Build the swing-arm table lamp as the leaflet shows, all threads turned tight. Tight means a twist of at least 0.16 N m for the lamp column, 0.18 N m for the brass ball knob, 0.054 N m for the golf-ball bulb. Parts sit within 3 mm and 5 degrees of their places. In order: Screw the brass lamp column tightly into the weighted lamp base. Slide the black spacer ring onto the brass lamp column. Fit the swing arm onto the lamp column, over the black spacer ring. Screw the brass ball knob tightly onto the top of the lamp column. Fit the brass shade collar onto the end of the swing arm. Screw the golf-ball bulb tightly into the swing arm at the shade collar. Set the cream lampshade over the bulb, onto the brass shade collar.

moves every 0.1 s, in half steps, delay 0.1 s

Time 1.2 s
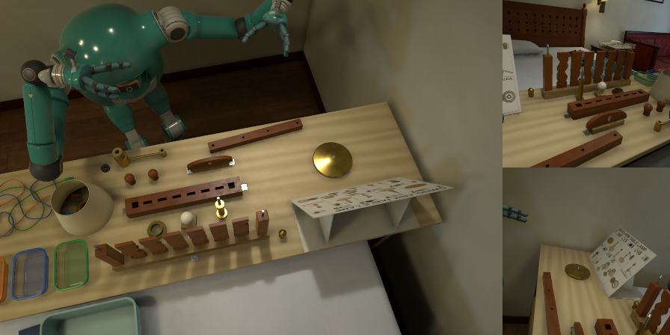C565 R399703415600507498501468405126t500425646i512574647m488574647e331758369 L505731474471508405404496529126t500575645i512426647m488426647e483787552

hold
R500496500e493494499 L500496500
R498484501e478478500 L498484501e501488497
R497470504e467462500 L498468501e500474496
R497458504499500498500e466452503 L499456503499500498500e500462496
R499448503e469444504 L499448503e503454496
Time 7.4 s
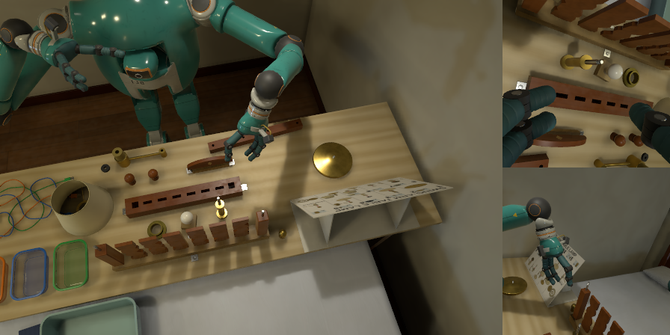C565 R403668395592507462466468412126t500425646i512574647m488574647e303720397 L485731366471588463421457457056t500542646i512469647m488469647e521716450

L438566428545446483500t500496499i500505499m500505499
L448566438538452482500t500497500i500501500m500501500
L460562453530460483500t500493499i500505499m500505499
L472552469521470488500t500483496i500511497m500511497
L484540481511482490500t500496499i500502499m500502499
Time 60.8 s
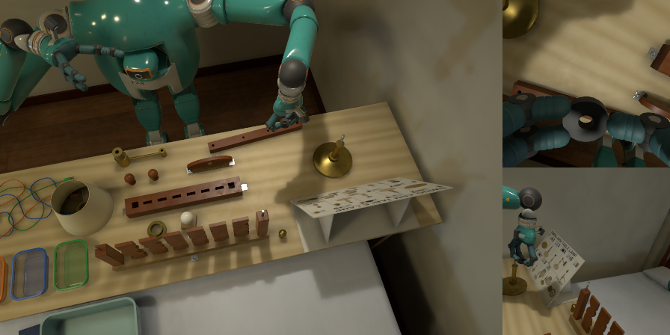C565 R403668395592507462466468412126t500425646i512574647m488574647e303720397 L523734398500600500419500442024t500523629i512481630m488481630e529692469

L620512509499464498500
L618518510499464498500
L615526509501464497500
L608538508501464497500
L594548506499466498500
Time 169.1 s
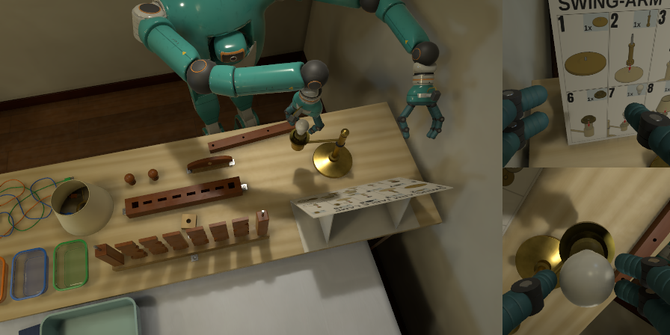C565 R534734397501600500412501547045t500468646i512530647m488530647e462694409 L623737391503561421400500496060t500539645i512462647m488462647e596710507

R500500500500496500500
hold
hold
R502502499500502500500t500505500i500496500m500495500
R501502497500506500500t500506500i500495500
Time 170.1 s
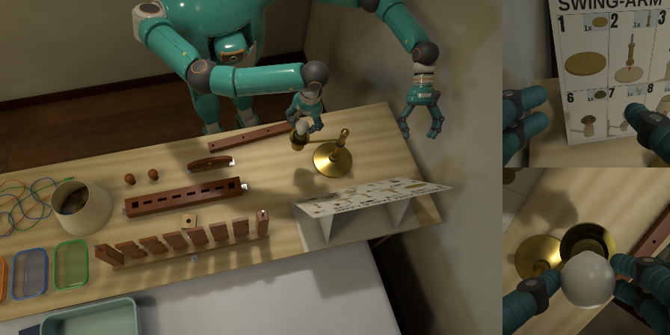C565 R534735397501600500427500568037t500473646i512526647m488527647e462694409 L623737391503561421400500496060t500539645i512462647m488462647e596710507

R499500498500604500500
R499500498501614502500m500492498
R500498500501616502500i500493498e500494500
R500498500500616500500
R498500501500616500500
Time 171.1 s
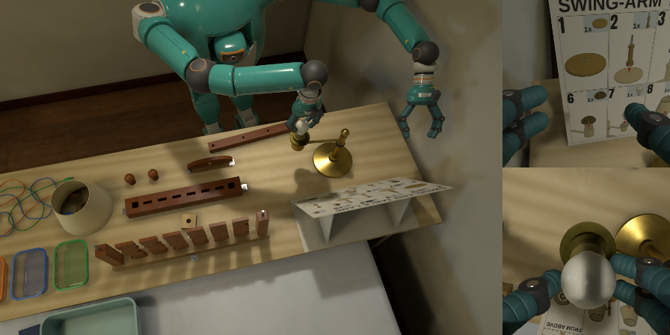C565 R533735397500600500592500539036t500474645i512526646m488527647e461694409 L623737391503561421400500496060t500539645i512462647m488462647e596710507

R500500500500616500500e500494500
R500498500501616502500
R500498500500616500500
R501500502500616500500
R500498500502616499500e497494499
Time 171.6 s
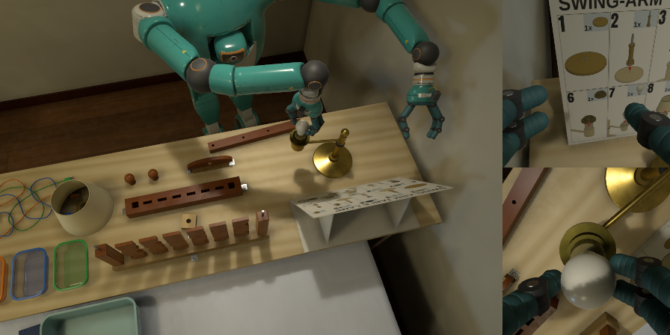C565 R533735397500600500578500437036t500474645i512526646m488527647e461693409 L623737391503561421400500496060t500539645i512462647m488462647e596710507

R500498500502616499500
R500498500500616500500
R500498500500616500500
R500500500500616500500e501492502
R500500500501616502500
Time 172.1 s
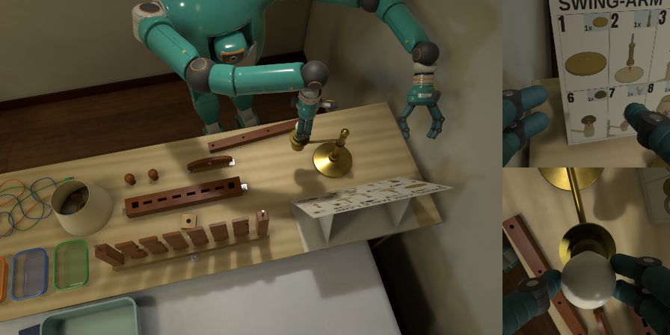C565 R534735398501600500481500402035t500474645i512526646m488527646e461693409 L623737391503561421400500496060t500539645i512462647m488462647e596710507

R500498500501616502500
R500500500500616500500
R498498501500608500500
R498498501500568500500
R498498501500524500500
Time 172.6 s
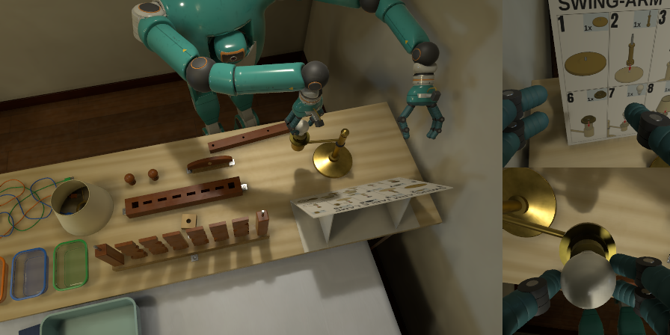C565 R534735397500600500406500467036t500474645i512526646m488526646e461693409 L623737391503562421400500496060t500539645i512462647m488462647e596710507

R499498503500504500500
hold
Rt500507498i500496499m500495499
R500498500500498500500t500502500i500498500m500498500
R499498498500492500500t500499500i500501500m500501500e500492500
R500498500500476500500t500498500i500502500m500502500
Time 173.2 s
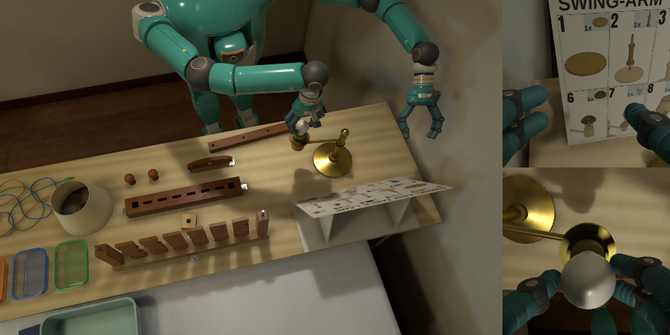C565 R534735397501600500405501468037t500473646i512526647m488527647e461693409 L623737391503561421400500496060t500539645i512462647m488462647e596710507

R500500500500454500500t500497500i500503500m500503500
R500500500500424500500i500503500m500503500
R498502501500402500500t500498500
R498500501500392500500
R498500501500390500500i500501500e497498499
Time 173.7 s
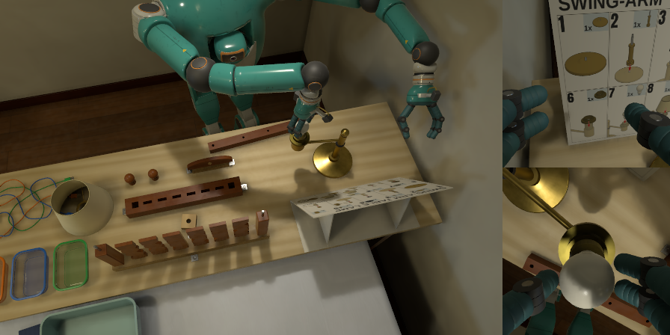C565 R534735397500600500452500412044t500469646i512530647m488530647e461693409 L623737391503561421400500496060t500539645i512462647m488462647e596710507

R500500500499390498500
R500498500499388498500
R498500501500388500500
R498500501498388501500
R499500498499390498500e497498499
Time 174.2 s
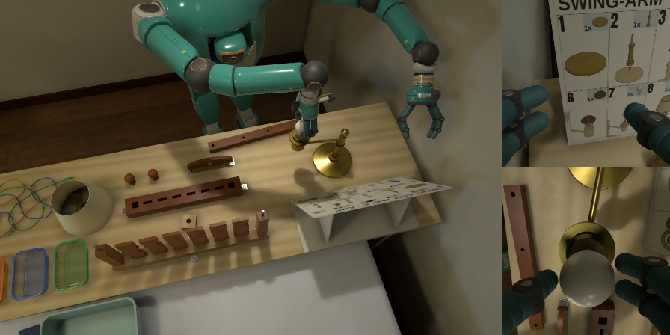C565 R533735397500600500550500414044t500469646i512530647m488530647e461694409 L623737391503561421400500496060t500539645i512462647m488462647e596710507

R499500498500388500500
R499498498500388500500
R500502500500390500500
R500500500500390500500
R500500500500388500500e499498498
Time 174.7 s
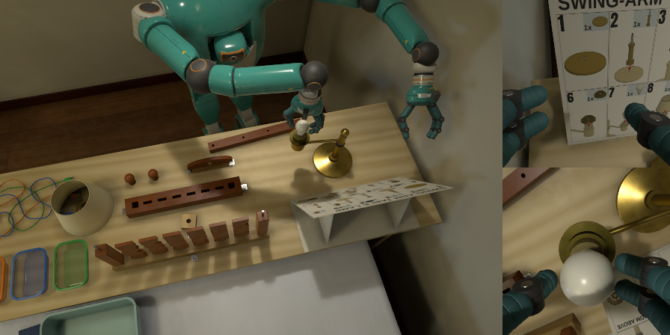C565 R533735397500600500599500489044t500469646i512530647m488530647e461694409 L623737391503562421400500496060t500539645i512462647m488462647e596710507

R499500498500388500500
R499500498499390498500
R502498499499388498500
R502500499500388500500e502496504
R502500499500388500500
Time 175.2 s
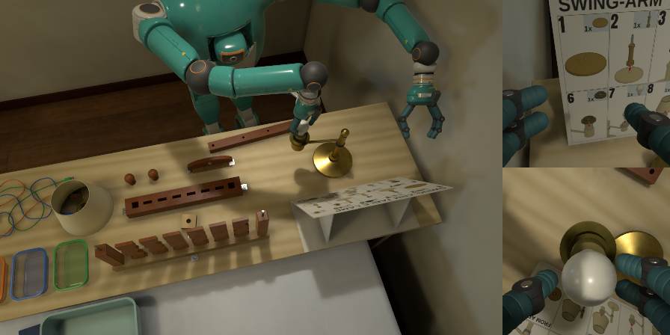C565 R533735397500600500551499586044t500469646i512530647m488530647e461694408 L623737391503561421400500496060t500539645i512462647m488462647e596710507

R502498499499390498500
R500500500500390500500
R500500500498388501500
R501500502499388498500e501498502
R501500502499396498500
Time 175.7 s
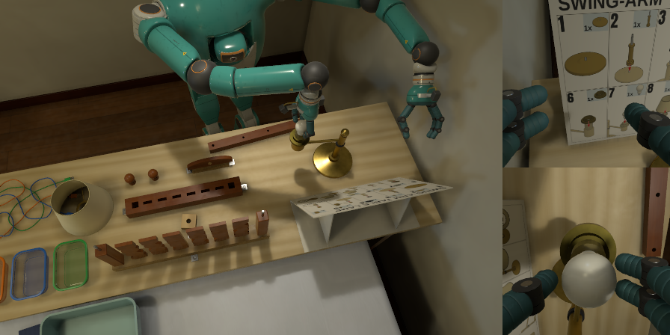C565 R534735397500600500462500593044t500469646i512530647m488530647e462695409 L623737391503561421400500496060t500539645i512462647m488462647e596710507

R500500500500436500500
R500504500500476500500
R502500499500496500500
hold
hold
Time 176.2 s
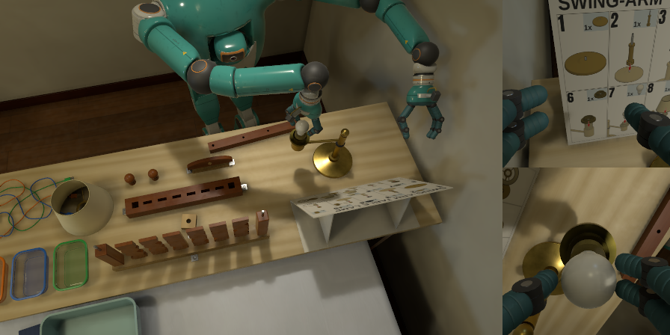C565 R534735397500600500429500571044t500469646i512530647m488530647e462694409 L623737391503561421400500496060t500539645i512462647m488462647e596710507

R500500500500502500500t500505500i500496500m500496500
R500500500500506500500t500506500i500495500m500495500
R499500498500512500500t500506500i500495500m500495500
R499500498500522500500t500501500i500499500m500499500
R500500500500540500500t500504499i500498499m500497499
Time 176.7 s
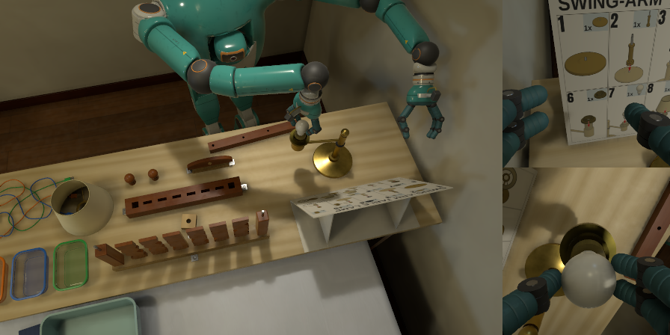C565 R534735397500600500436500577038t500473646i512527647m488528647e462695409 L623737391503561421400500496060t500539645i512462647m488462647e596710507

R500502500500560500500t500506498i500496499m500495499
R499502498500582500500e499496498
R499500498500598500500t500506498i500495499m500494499
R500500500501606502500
R500500500501608502500
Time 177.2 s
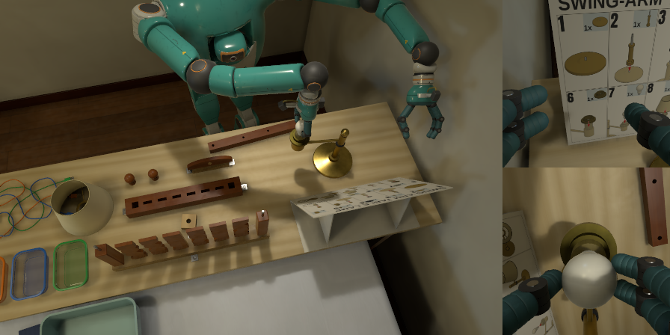C565 R533735397500600500498500600036t500474645i512527647m488528647e461694409 L623737391503561421400500496060t500539645i512462647m488462647e596710507

R500500500500608500500e496496497
R500500500500606500500
R500500500500608500500
R500500500500608500500
R500500500500608500500e497494499
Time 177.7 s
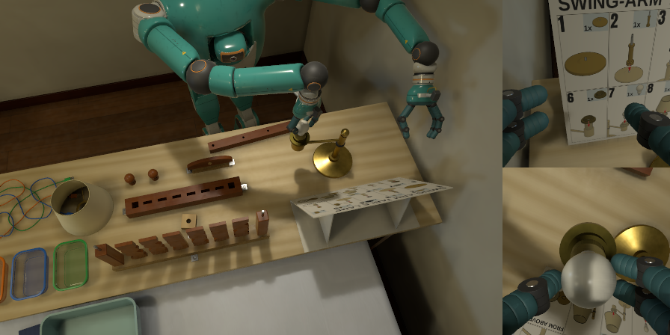C565 R533735397500600500583500555036t500474645i512527646m488527647e461694408 L623737391503561421400500496060t500539645i512462647m488462647e596710507

R500500500500608500500
R500500500500608500500
R500500500500608500500
R502500499500606500500
R502500499500600500500e501494502
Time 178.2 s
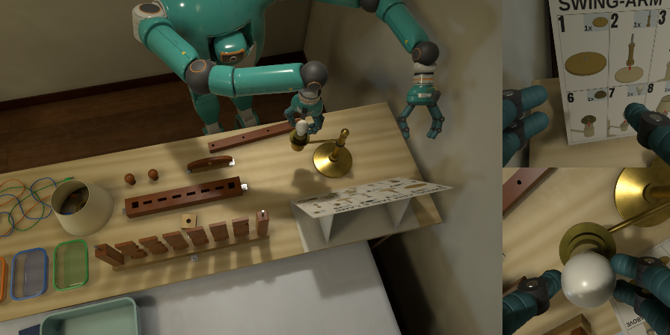C565 R533736397500600500592500460036t500474645i512527646m488527647e461694408 L623737391503561421400500496060t500539645i512462647m488462647e596710507

R499500498502564499500
R500498500500524500500
hold
R500500500500498500500m500497499
hold
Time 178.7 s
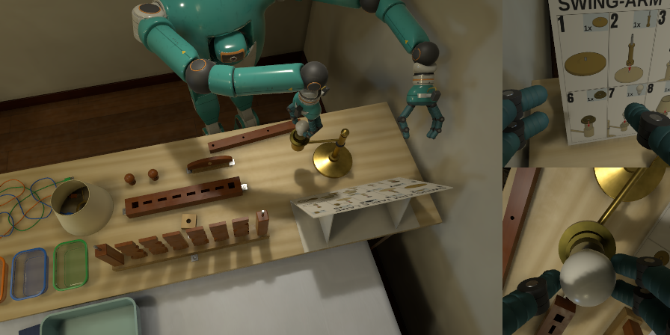C565 R533736397500600500570500429036t500473645i512527647m488526647e461693408 L623737391503561421400500496060t500539645i512462647m488462647e596710507

hold
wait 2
R503498501500520500500
R504498503500540500500
R504498503500546500500
R503498501500540500500
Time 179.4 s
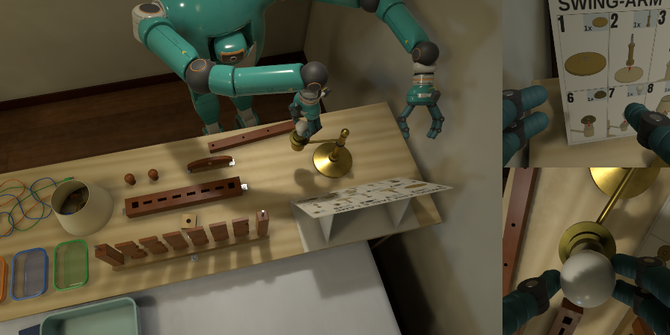C565 R533736397500600500560500420036t500473645i512526646m488526647e461694408 L623737391503561421400500496060t500539645i512462647m488462647e596710507

R501498497500526500500
R499498498
hold
hold
hold
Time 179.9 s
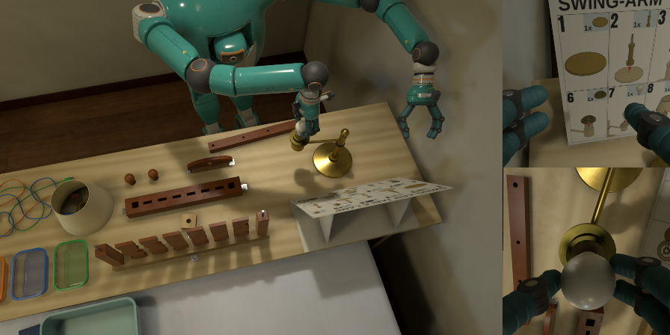C565 R534736397500600500544500410036t500473645i512526646m488527647e461694409 L623737391503561421400500496060t500539645i512462647m488462647e596710507

hold
Rt500502500i500501500m500499500
Rt500482503i500519503m500517502
Rt500458500i500548498m500544499
Rt500437487i500560491m500560491
Rt500446481i500550485m500551485
Rt500467482i500527487m500529487
Rt500483487i500519487m500520486
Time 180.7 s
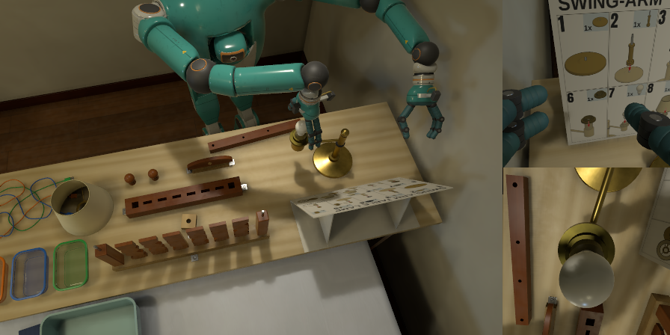C565 R534736397500600500544500410126t500409635i512588639m488587639e461694409 L623737391503561421400500496060t500539645i512462647m488462647e596710507

Rm500512491
hold
L500500500
R500492500t500505504i500495503m500495503
R500480500
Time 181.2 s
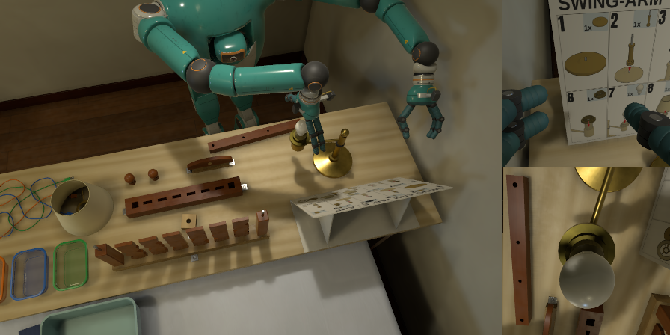C565 R534736397500600500544500410126t500398626i512602629m488602629e461693409 L623737391503561421400500496060t500539645i512462647m488462647e596710507

R493468499500496500500t500505504m500494503
R480460496498488501500t500504504i500496502m500495503
R463460491495476503500t500502501i500499500m500499501
R443466488492464506500t500510507i500493505m500492505e450472475
R419478484491452509500t500503502i500499501m500497502e425466465
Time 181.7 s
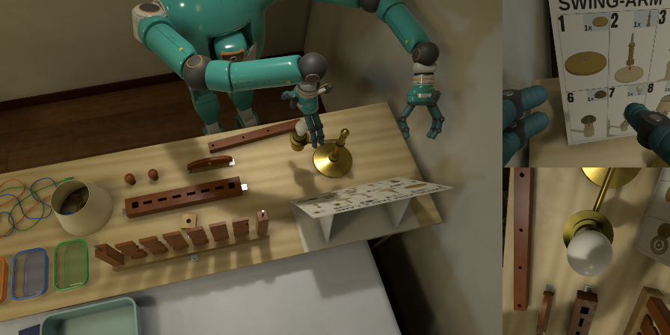C565 R530727397500600498552499415126t500405631i512595633m488594634e458689408 L623737391503561421400500496060t500539645i512462647m488462647e596710507

R399492480490440511500t500509506i500493504m500492505e404460462
R388506479491434513500t500496498i500501499m500503498e396474464
R383514479492432515500e393488467
R385518478491434518500e394484478
R385522478493434521500e397488485
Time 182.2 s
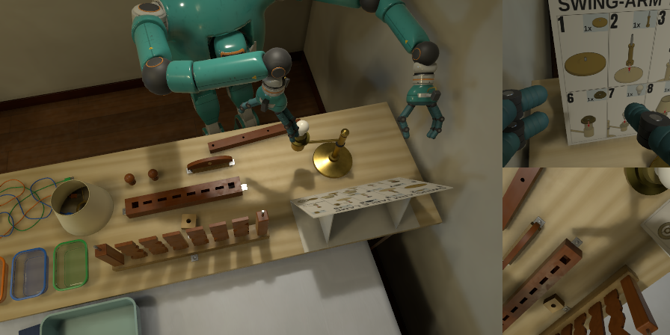C565 R503726391494599486589499455126t500408634i512592636m488591636e433682398 L623737391503561421400500497060t500539645i512462647m488462647e596710507

R386518480493432523500e398496491
R383520479493432523500e398506496
R383522479494434525500e399506502
R385522478498436528500
R385522478497436530500
